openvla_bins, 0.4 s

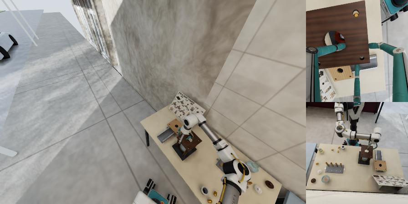R 271 341 952, 0 71 71, -99 -8 8, 68, tips 0 -41 199, 34 20 199, -35 21 199. Base. Camera 1149, 0 -70 -71

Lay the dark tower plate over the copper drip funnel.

126 130 130 130 131 128 77 128 128 128 129 127 128 127 128 128 128 128 128
